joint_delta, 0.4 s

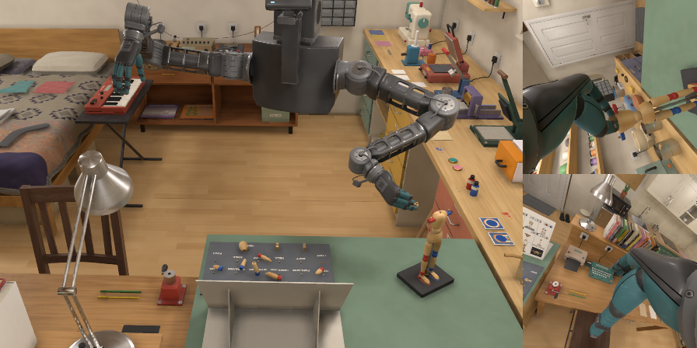R joints 107 79 -67 103 -93 94 -156, 478 -434 610, 0 0 -100, 100 0 0, 96, tips 15 -12 123, 21 106 124, 4 106 125, -13 107 122. L joints 59 74 -85 124 4 -105 39, 444 493 289, -15 90 -41, -98 -18 -1, 4, tips 15 -33 125, 16 -58 126, 7 -45 65, -10 -43 58. Torso joints 763. Base. Camera 1803 394 1186, -82 -24 -52, -28 96 0

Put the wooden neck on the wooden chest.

Rt500500500 L512495494397425491405496t501493498i501508498m500500500r500500500 B500500500
